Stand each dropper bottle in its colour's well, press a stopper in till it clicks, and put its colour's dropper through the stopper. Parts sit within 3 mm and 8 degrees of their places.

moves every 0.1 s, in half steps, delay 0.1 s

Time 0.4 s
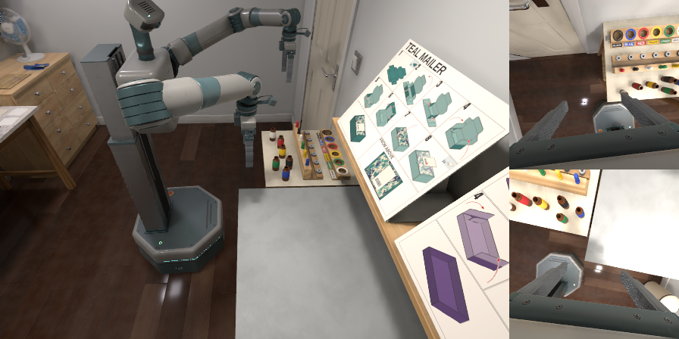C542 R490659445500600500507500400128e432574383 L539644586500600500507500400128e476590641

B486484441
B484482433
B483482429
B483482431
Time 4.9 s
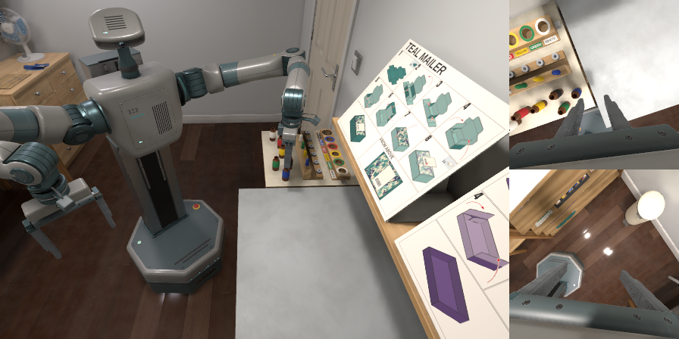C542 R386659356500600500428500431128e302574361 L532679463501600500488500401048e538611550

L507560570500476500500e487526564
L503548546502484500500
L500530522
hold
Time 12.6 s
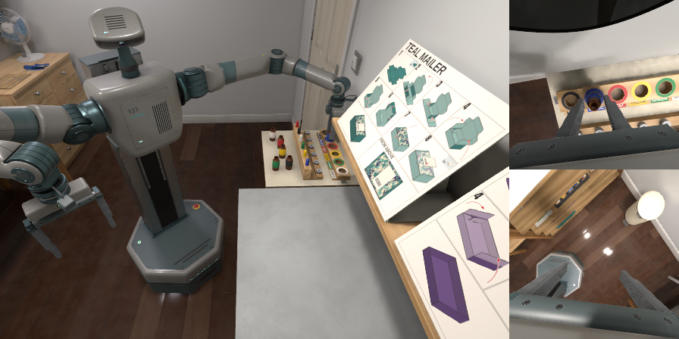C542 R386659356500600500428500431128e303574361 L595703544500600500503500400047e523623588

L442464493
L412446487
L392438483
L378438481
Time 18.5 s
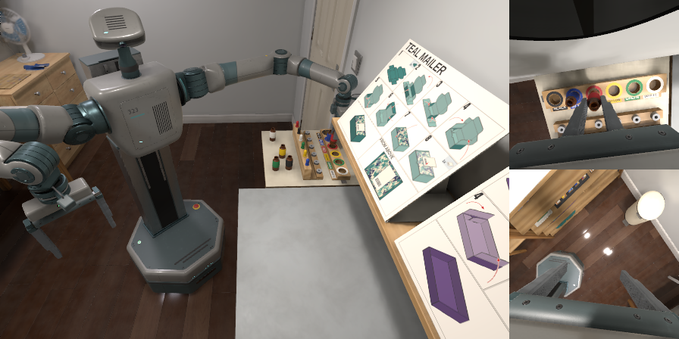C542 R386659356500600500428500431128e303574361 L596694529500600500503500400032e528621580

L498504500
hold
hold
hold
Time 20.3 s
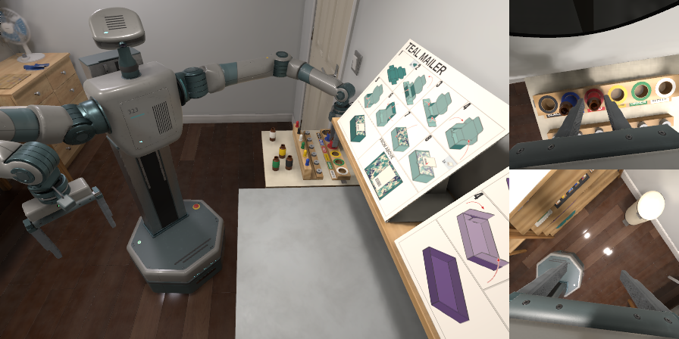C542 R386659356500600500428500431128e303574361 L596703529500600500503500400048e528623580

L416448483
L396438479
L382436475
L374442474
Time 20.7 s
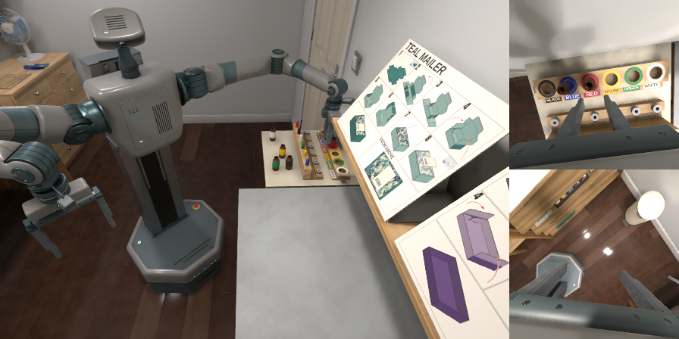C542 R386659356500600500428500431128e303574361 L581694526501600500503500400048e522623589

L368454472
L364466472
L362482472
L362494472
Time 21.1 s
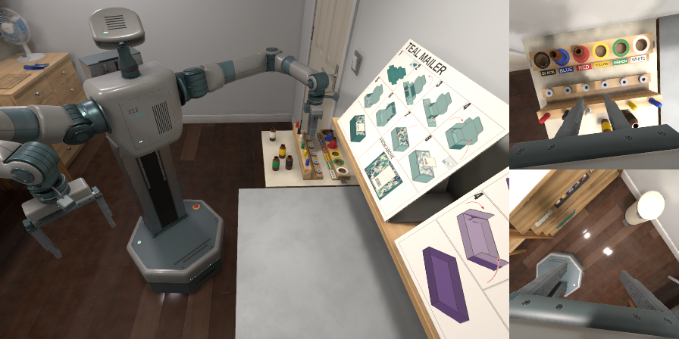C542 R386659356500600500428500431128e303574361 L559687521501600500503500400048e517624596

L368508474
L380514475
L410518483
L442516491
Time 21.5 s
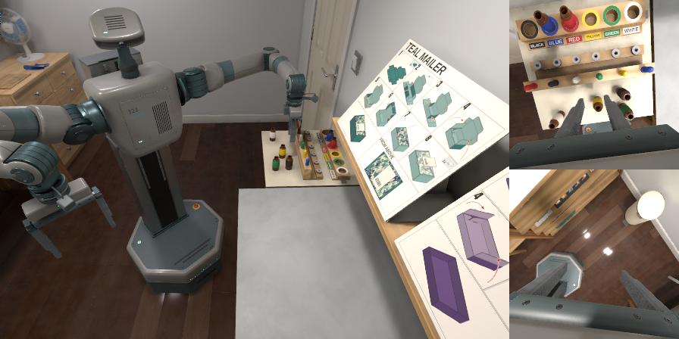C542 R386659356500600500428500431128e303574361 L537688516501600500503500400048e515624598

L472512494
hold
L496500500
hold
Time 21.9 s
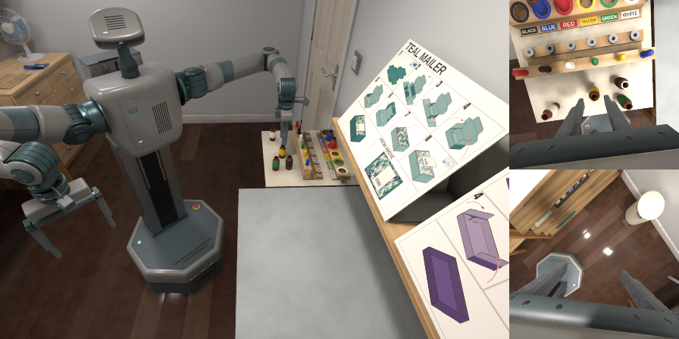C542 R386659356500600500428500431128e303574361 L532690515500600500503500400048e515624598

hold
L498524500
L496550500
L496572500
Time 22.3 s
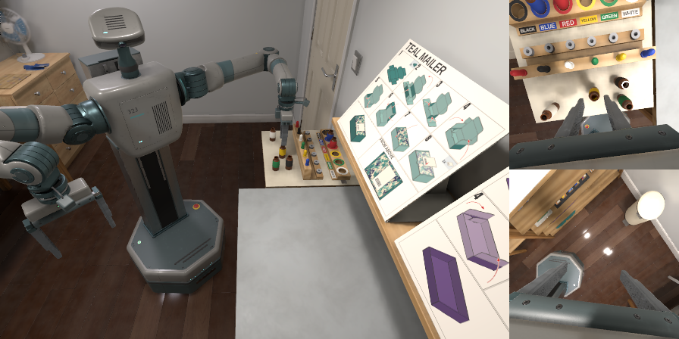C542 R386659356500600500428500431128e303574361 L532694515500600500503500400048e515625598

L498572500
L498552500
L498526500
hold
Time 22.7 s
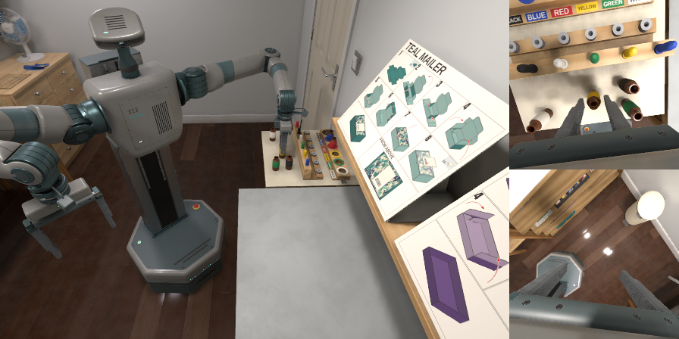C542 R386659356500600500428500431128e303574361 L532704515500600500503500400048e516625597

hold
hold
L498498502500500500460
L498498502500500500460
L498498502500500500460
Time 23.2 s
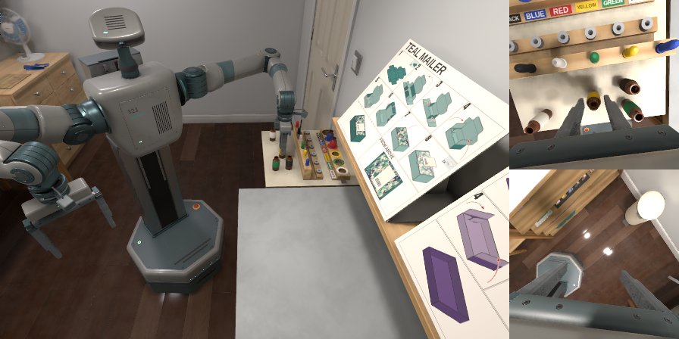C542 R386659356500600500428500431128e303574361 L532704515500600500503500400032e516625598

hold
L502482500
L510452500
L522420500
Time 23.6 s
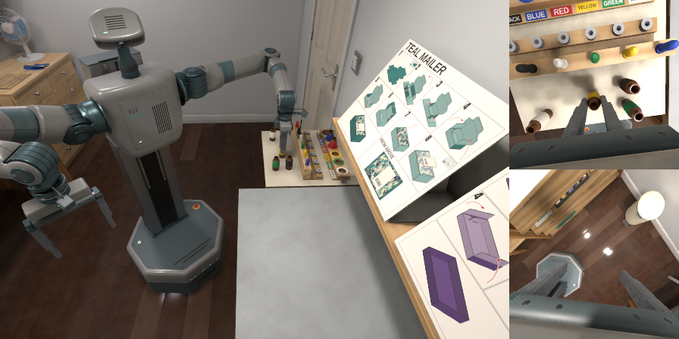C542 R386659356500600500428500431128e303574361 L532702515500600500503500400032e515625598

L534396500
L546386499
L560386499
L576402499
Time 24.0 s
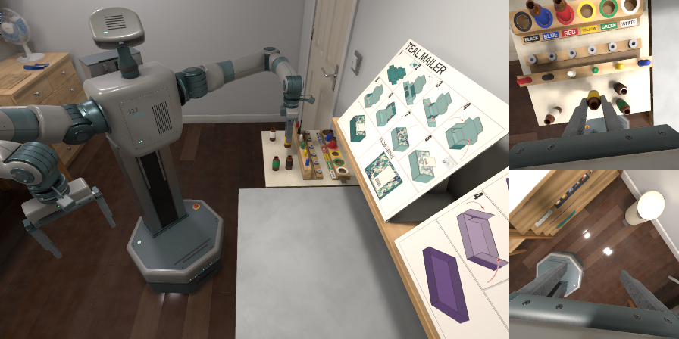C542 R386659356500600500428500431128e303574361 L540683515500600500503500400032e517623596

L592424499
L608454497
L620484497
L628512496e531490450
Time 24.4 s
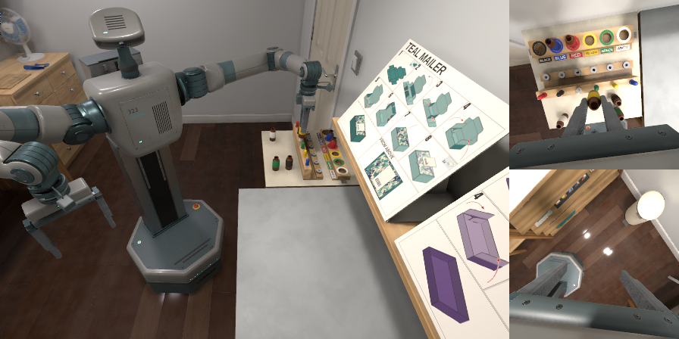C542 R386659356500600500428500431128e303574361 L558673514499600500503500400032e522621589

L630532498e533494448
L630546498e533492442
L626556498e535500438
L616562499
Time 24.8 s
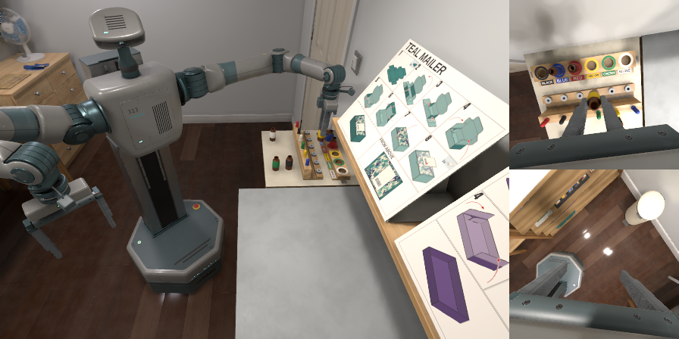C542 R386659356500600500428500431128e303574361 L581680513498600500503500400032e528620579

L602564499
L576562499
L546554501
L520542502
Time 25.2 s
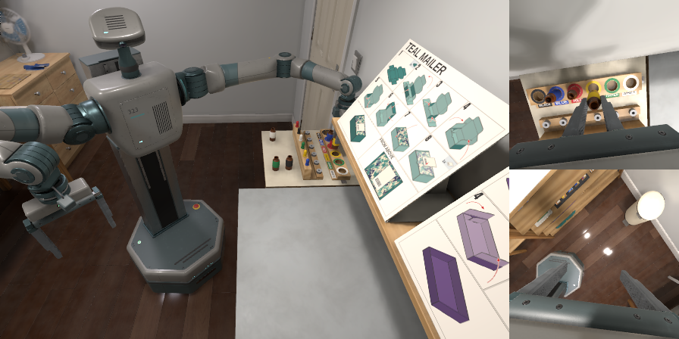C542 R386659356500600500428500431128e303574361 L596691513499600500503500400032e533622570

L506528502
L500514502
L498506500500500498500
L498502500
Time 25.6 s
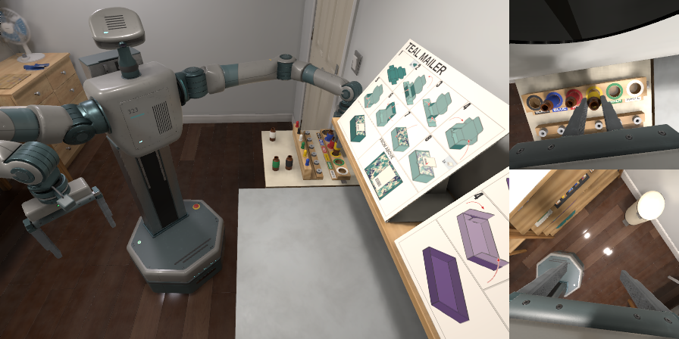C542 R386659356500600500428500431128e302574361 L597695513500600500503500400032e533623569

hold
hold
hold
L496506500
L494514500
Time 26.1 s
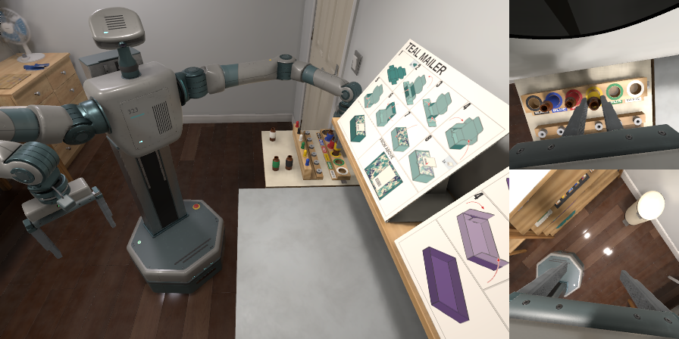C542 R386659356500600500428500431128e303574361 L597695513500600500503500400032e533623570

L494530500
L496538500
L498534500
L498522500
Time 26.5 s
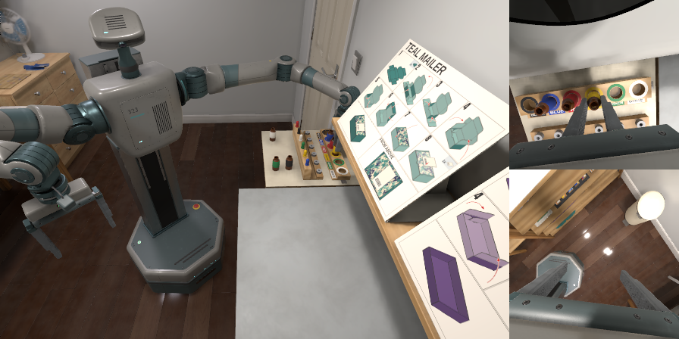C542 R386659356500600500428500431128e303574361 L596702513500600500503500400032e533625569

L498510500
L498504502500500500516
hold
hold
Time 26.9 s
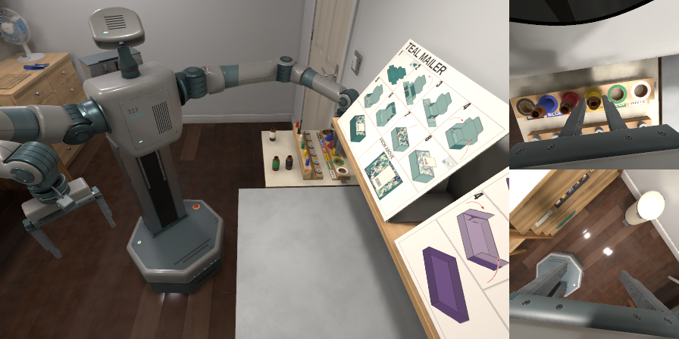C542 R386659356500600500428500431128e303574361 L596703513500600500503500400048e533626569

L498498500
L492494498
L472480492
L446464487
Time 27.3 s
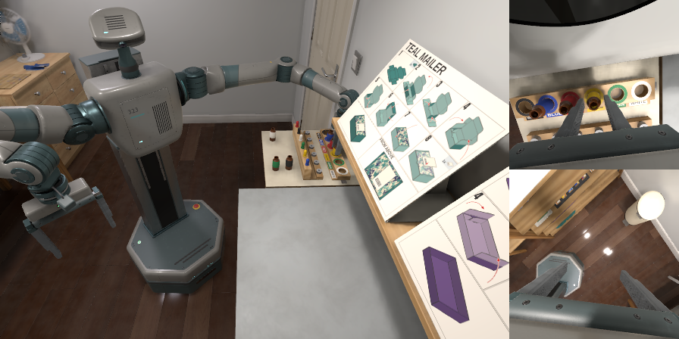C542 R386659356500600500428500431128e303574361 L595703513500600500503500400048e533626570

L418450477
L398440471
Re506500498 L384438467e482482536
L376442467
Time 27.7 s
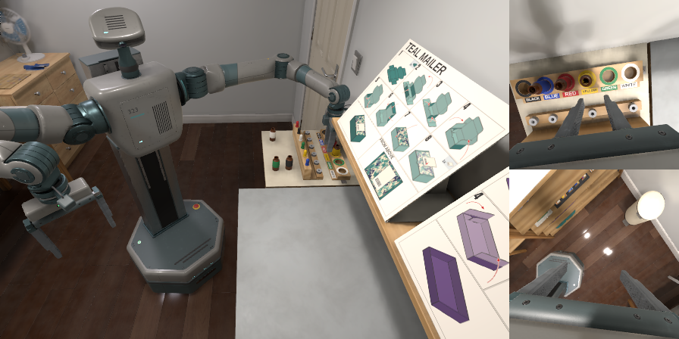C542 R386659356500600500428500431128e303574361 L579694508501600500503500400048e529623577

L372450464
L368462464
L364474462
L362488464
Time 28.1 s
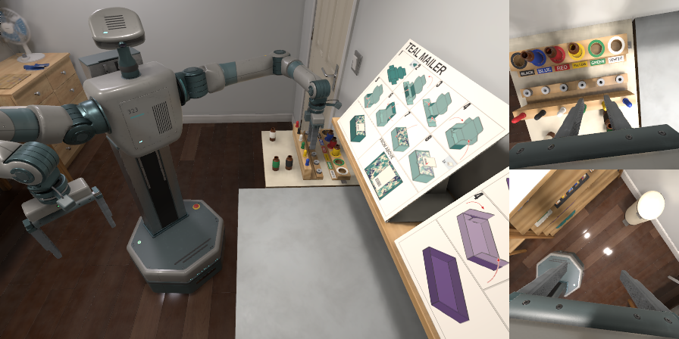C542 R386659356500600500428500431128e303574361 L557686502501600500503500400048e527622581

L362500462
L366508464
L376514465e512496476
L390516469e514494474
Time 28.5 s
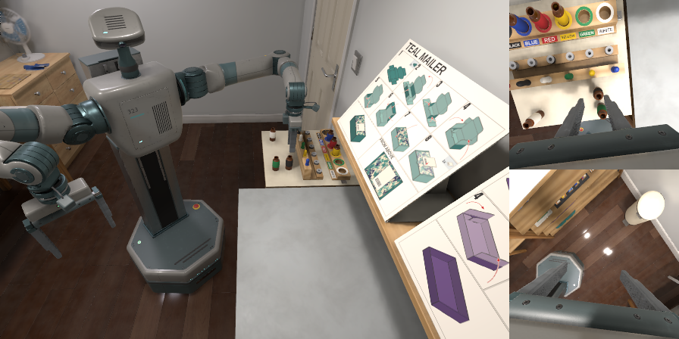C542 R386659356500600500428500431128e303574361 L534687495501600500503500400048e528622580

L418516477
L448514487
L474508494
hold
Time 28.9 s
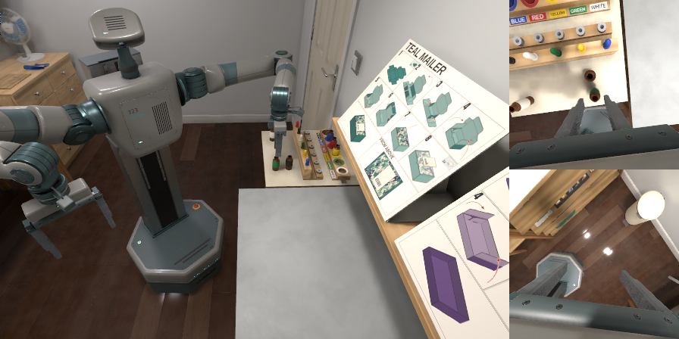C542 R386659356500600500428500431128e303575361 L523690492501600500503500400048e529622577

hold
L498500500
hold
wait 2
L498524502
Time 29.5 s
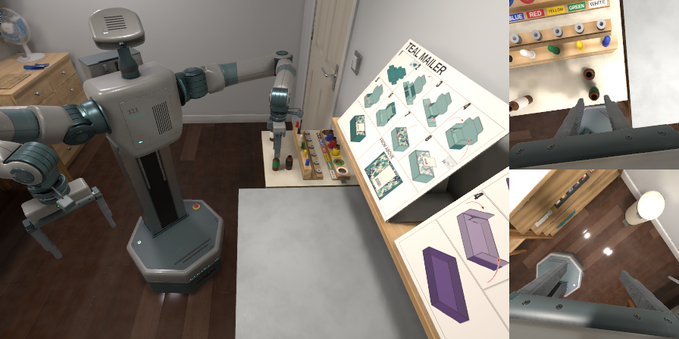C542 R386659356500600500428500431128e303575361 L523690492500600500503500400048e529622577

L498550502
L498570502
L500572500
L500552500
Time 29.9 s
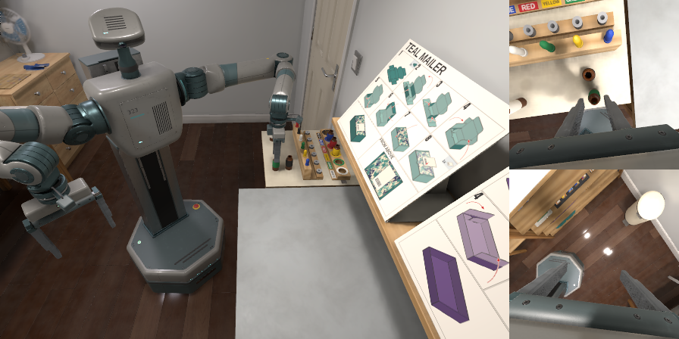C542 R386659356500600500428500431128e303575361 L523701492500600500503500400048e530625576

L498528500
hold
hold
hold
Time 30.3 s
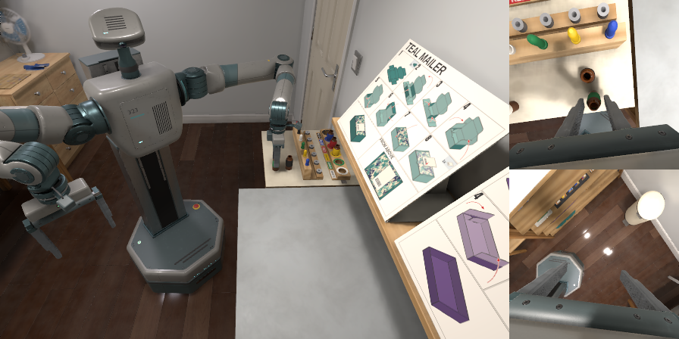C542 R386659356500600500428500431128e303575361 L523704492500600500503500400048e530626576

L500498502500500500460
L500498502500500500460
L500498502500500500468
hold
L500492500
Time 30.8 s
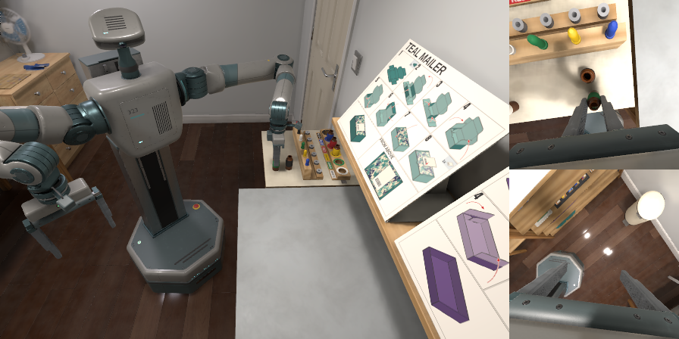C542 R386659356500600500428500431128e303575361 L523704492500600500503500400032e530626576

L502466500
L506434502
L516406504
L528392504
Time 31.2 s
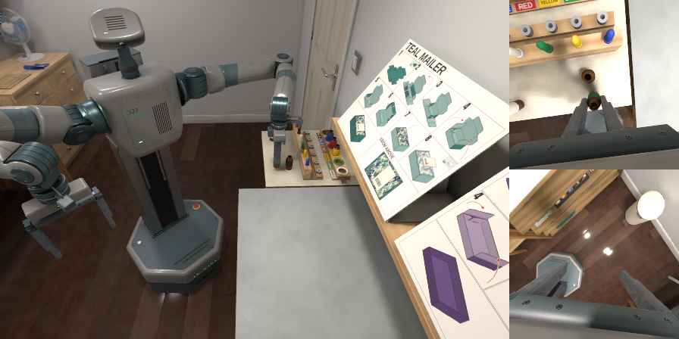C542 R386659356500600500428500431128e303575361 L524695492500600500503500400032e529624577

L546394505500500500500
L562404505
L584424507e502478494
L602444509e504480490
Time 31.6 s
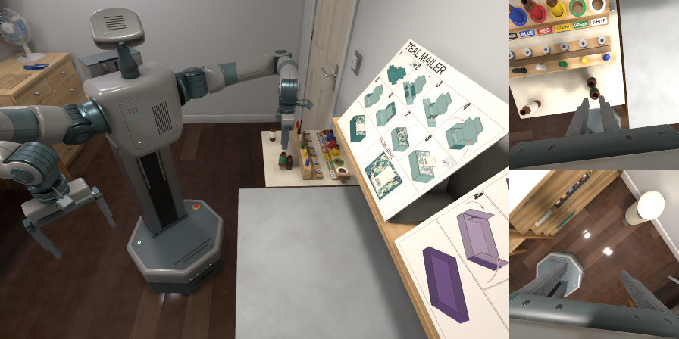C542 R386659356500600500428500431128e303574361 L535678493500600500503500400000e529620577

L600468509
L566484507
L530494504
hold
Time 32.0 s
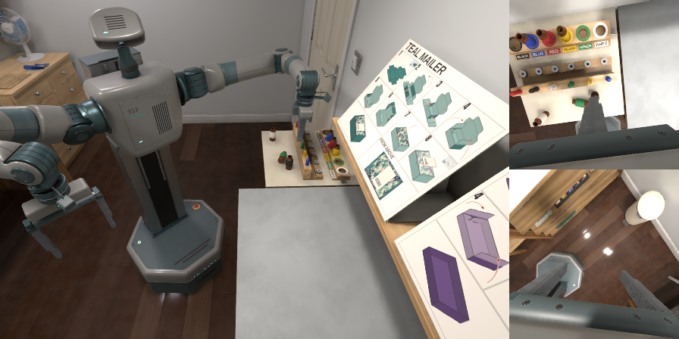C542 R386659356500600500428500431128e303574361 L548674494499600500503500400000e530618576

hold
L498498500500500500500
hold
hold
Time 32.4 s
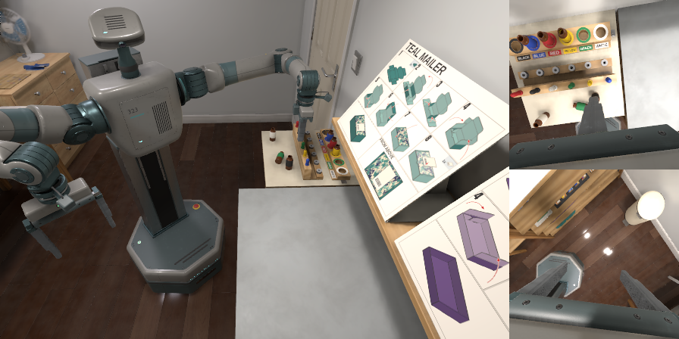C542 R386659356500600500428500431128e303574361 L548674494500600500503500400000e530618576

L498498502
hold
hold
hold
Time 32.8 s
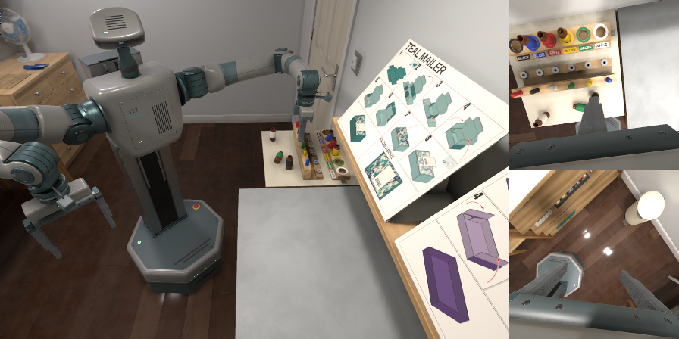C542 R386659356500600500428500431128e303574361 L548674494499600500503500400000e530618576

hold
L494504504496494502540
L488510508494486506540
L480518514488476512540
L476524516486470518514
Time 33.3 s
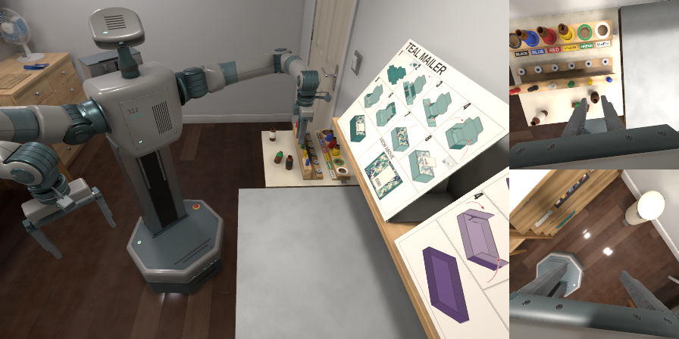C542 R386659356500600500428500431128e303574361 L547676495496600497510497401042e528619579

L472528518482464520500
L472530518482464520500
L472530518482462520500
L472530518482464520500
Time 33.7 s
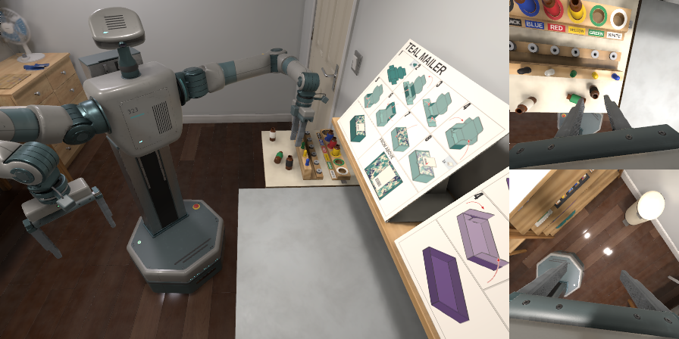C542 R386659356500600500428500431128e303574361 L542681498486598484532490406047e523622588

L472530518482462520500
L472530520482464520500
L474528518482464520500
L474528518482464520500
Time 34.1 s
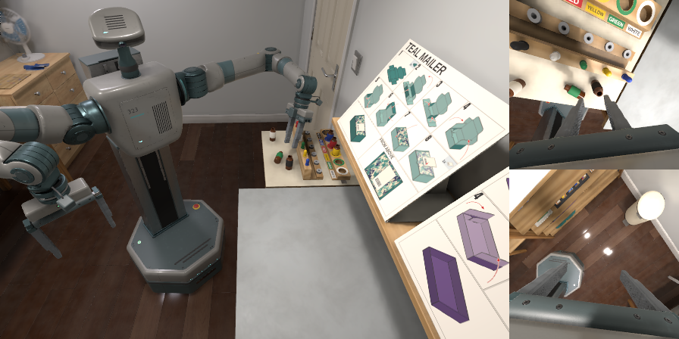C542 R386659356500600500428500431128e303574361 L538687501479593470554486417047e515624598

L476526518484462520500
L474528518484462520500
L476528518482462520500
L476528518482464520500
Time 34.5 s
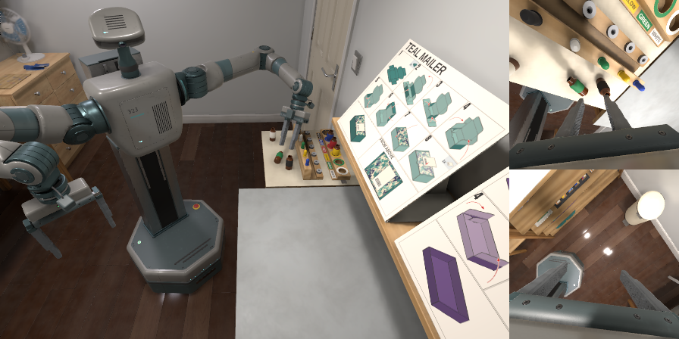C542 R386659356500600500428500431128e303574361 L534692504477587456573486433047e507625607

L476526518482464520500e447508543
L478526518482464518500
L478526518482462518500
L480526518482464518500
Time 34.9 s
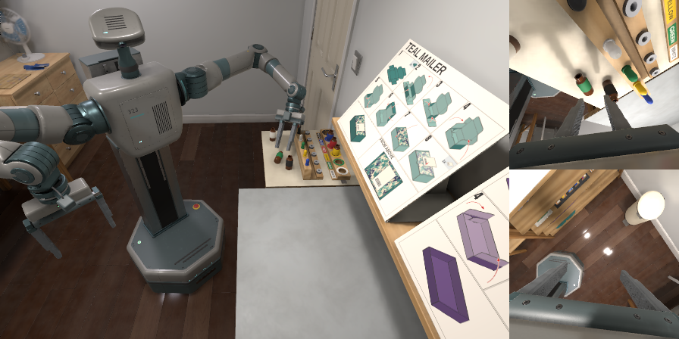C542 R386659356500600500428500431128e303575361 L530697507478579442588489453047e497626615

L482522516486470516500
L486516512490476514500
L490508508494486508500
hold
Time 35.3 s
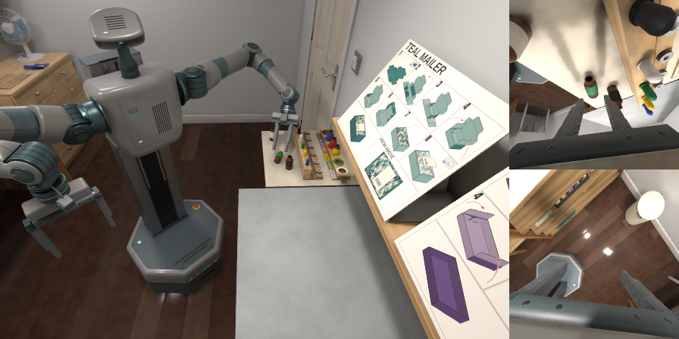C542 R386659356500600500428500431128e303574361 L528701509482572434595495468047e491626619

hold
L498498500
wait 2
L498512500
L496528500
L496542500
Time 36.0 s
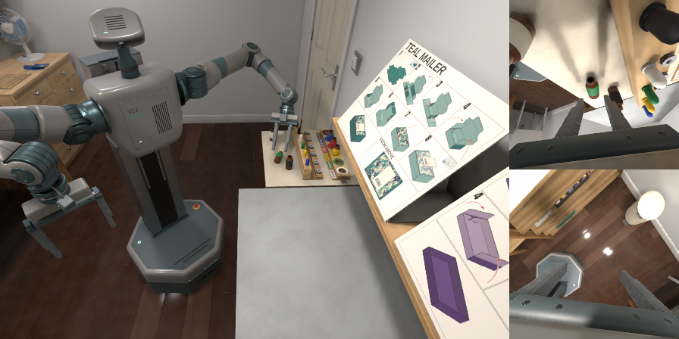C542 R386659356500600500428500431128e303574361 L527702510482572433595495469047e491626619

L498546500e514508490
L498540502e512508492
L500528502e508510494
L498516502e504504498
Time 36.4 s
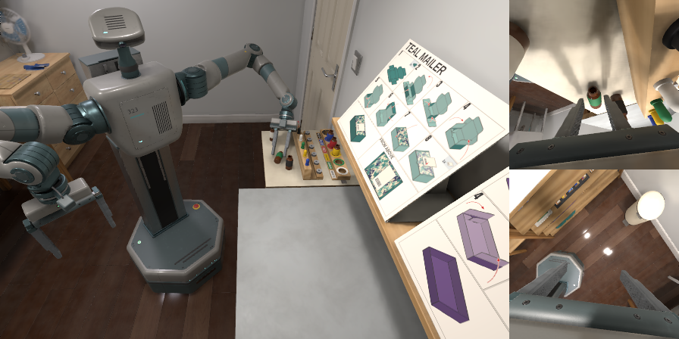C542 R386659356500600500428500431128e303574361 L527710509482572433595495469047e493627617

Le504500498
hold
hold
L498498500
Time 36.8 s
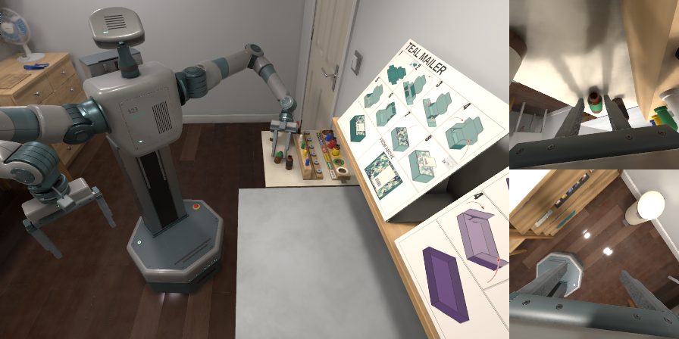C542 R386659356500600500428500431128e303574361 L527711510482572433595495469047e494627617

L498500500500500500460
L498500500500500500460
L498498500500500500464
hold
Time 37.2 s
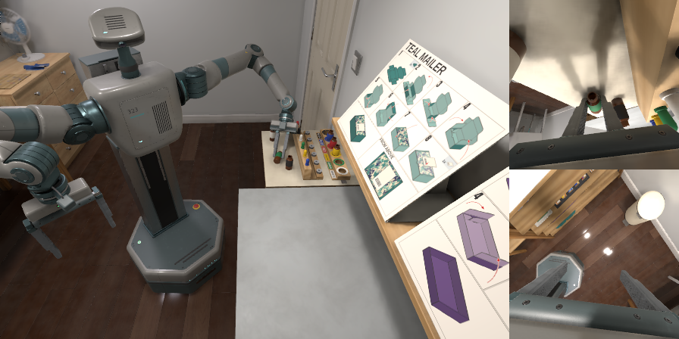C542 R386659356500600500428500431128e303574361 L527712509482572433595495469032e494627617

L498494500
L500476500
L504452500502502496500
L514422498508506490500
L528402496514512484500
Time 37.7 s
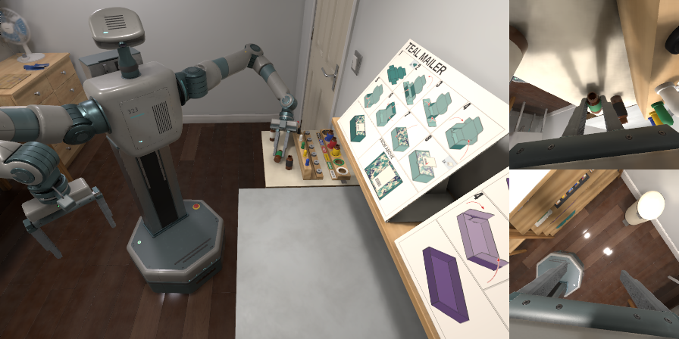C542 R386659356500600500428500431128e303574361 L528707509482573434595494468032e493626618

L542402495518516476500e518492488
L550412493522520472500e534496478
L554430491524520470500e544500469
L556442491524522470500
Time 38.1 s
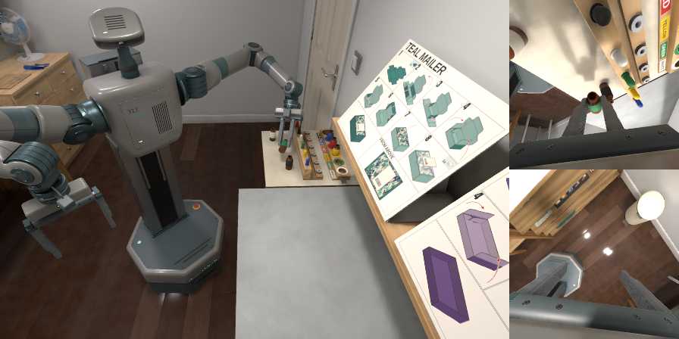C542 R386659356500600500428500431128e303574361 L535691508487582444589485458032e497625615

L556452491524522470500
L554458491524522470500
L556464493524520470500
L556468491524520470500
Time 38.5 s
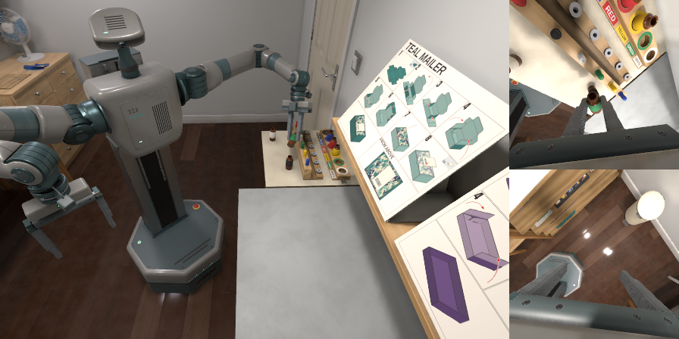C542 R386659356500600500428500431128e303574361 L545683507496591458579477443032e506624608

L556472491524520470500
L556474491526520468500
L558478491526520468500
L558480491526520468500
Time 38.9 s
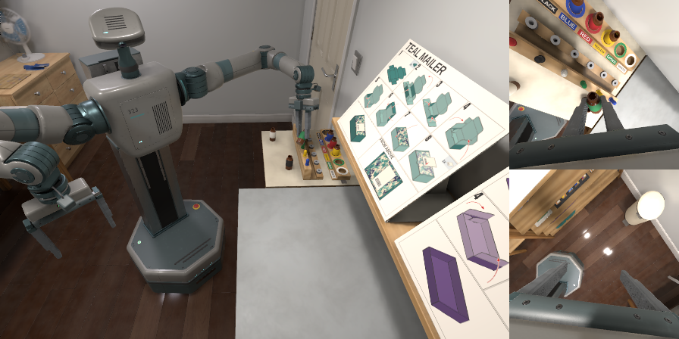C542 R386659356500600500428500431128e303574361 L556678505509595472566473430032e514623600

L558484491524522470500
L558486491524522470500
L558490491524522470500
L556492491524520468500
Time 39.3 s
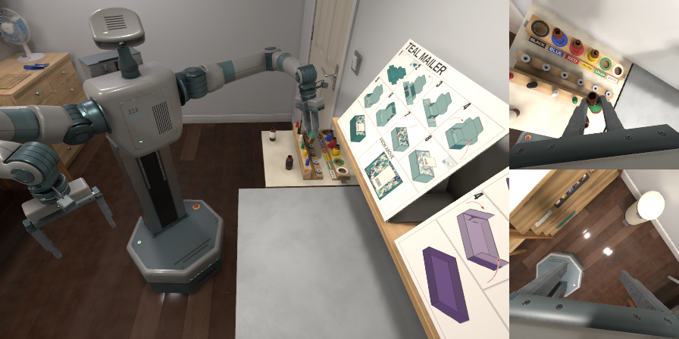C542 R386659356500600500428500431128e303574361 L566676504524596484551473418032e520623592

L556496491524520468500
L556498491524520468500
L558502491526522468500
L558506489526522470500
